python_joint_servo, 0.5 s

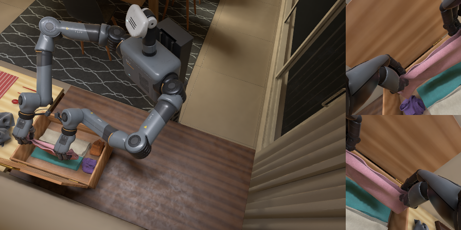R joints 96 62 -114 96 55 -21 60, 708 -161 998, 16 1 -99, 89 42 15, 0, tips 16 42 121, 24 58 125, 6 60 126, -13 52 121. L joints 82 37 -88 102 41 -90 113, 619 12 994, 13 6 -99, -90 -42 -15, 3, tips 20 -41 122, 25 -62 125, 6 -59 124, -13 -54 121. Torso joints 684. Base. Camera 512 554 2074, -36 -28 -89, -72 69 8
right.servo_j([1.673, 1.087, -1.994, 1.674, 0.956, -0.360, 1.043])
right.gripper.move(0.000)
right.move_thumb(0.016, 0.042, 0.121)
right.move_index(0.024, 0.058, 0.125)
right.move_middle(0.006, 0.060, 0.126)
right.move_ring(-0.013, 0.052, 0.121)
left.servo_j([1.424, 0.646, -1.530, 1.783, 0.724, -1.579, 1.971])
left.gripper.move(0.003)
left.move_thumb(0.020, -0.041, 0.122)
left.move_index(0.025, -0.062, 0.125)
left.move_middle(0.006, -0.059, 0.124)
left.move_ring(-0.013, -0.054, 0.121)
torso.move(0.684)
base.move(0.000, 0.000, 0.000)

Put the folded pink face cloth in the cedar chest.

right.servo_j([1.596, 0.948, -1.982, 1.441, 0.965, -0.233, 0.975])
right.move_thumb(0.021, 0.067, 0.109)
right.move_index(0.022, 0.038, 0.116)
right.move_middle(0.006, 0.047, 0.120)
left.servo_j([1.420, 0.552, -1.579, 1.597, 0.678, -1.535, 1.994])
left.gripper.move(0.000)
left.move_thumb(0.021, -0.066, 0.110)
left.move_index(0.023, -0.042, 0.117)
left.move_middle(0.006, -0.051, 0.121)
left.move_ring(-0.013, -0.055, 0.121)
torso.move(0.680)
